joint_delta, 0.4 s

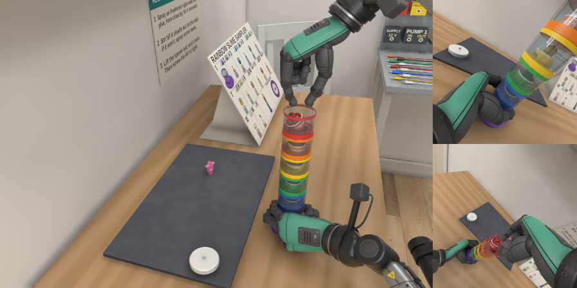R joints 147 49 -105 126 90 -81 76, 440 -103 302, 1 0 -100, 100 -1 1, 3, tips 16 34 124, 16 61 126, 7 44 69, -10 41 62, -22 40 56. L joints 38 34 -68 115 -11 -31 129, 445 -115 39, 9 -93 -36, -99 -10 1, 39, tips 15 -16 124, 25 -68 125, 6 -72 125, -10 -44 55, -22 -42 51. Torso joints 194. Base. Camera 536 456 558, 9 -84 -53, -100 -7 -4

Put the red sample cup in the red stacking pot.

R478507486524467515522504t499497501i499502500m500500503r500500503l500500503 L498500502499499504502485t500465490i497516495m499516494r500500500l500500500 B500500500
